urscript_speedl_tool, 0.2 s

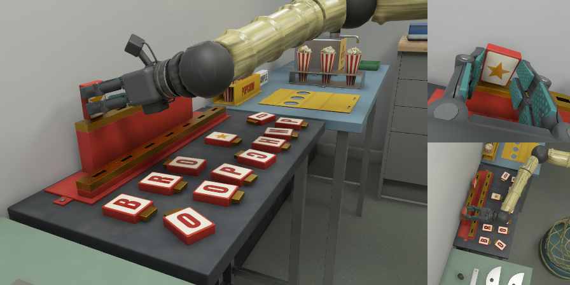R -210 166 698, -85 27 45, 46 0 89, 49. Camera 320, -1 35 94, 100 2 0

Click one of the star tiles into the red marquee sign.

speedl(in_tool([-0.051, -0.001, 0.014, 0.00, 0.00, 0.00]), a=5)
rq_move(166)
